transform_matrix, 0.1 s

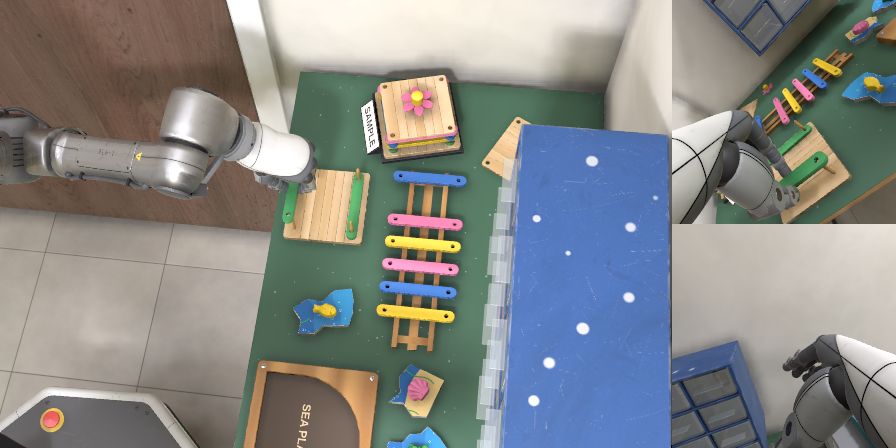R 580 -91 397, 53 58 -63, 81 -56 17, 104, tips 9 -10 133, 25 112 135, 7 113 135, -11 113 131. L 432 457 69, 0 15 -99, -100 3 0, 5, tips 16 -35 134, 17 -63 135, 7 -49 68, -11 -47 60. Base. Camera 649 -185 1348, -10 41 -90, 99 9 -7
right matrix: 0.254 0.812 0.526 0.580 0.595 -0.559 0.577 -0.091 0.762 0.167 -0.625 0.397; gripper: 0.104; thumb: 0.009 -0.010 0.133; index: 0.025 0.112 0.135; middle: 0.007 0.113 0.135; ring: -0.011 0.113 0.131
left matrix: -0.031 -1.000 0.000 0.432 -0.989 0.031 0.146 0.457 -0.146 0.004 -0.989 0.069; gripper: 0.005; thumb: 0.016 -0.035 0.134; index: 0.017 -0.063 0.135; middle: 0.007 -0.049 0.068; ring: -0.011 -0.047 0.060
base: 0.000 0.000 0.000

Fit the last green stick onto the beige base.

right matrix: 0.254 0.812 0.525 0.580 0.596 -0.559 0.576 -0.092 0.762 0.166 -0.626 0.397
left matrix: -0.032 -0.999 0.000 0.433 -0.989 0.031 0.146 0.458 -0.146 0.005 -0.989 0.067; gripper: 0.000; thumb: 0.016 -0.044 0.132; index: 0.018 -0.055 0.133; middle: 0.007 -0.048 0.068; ring: -0.011 -0.046 0.061
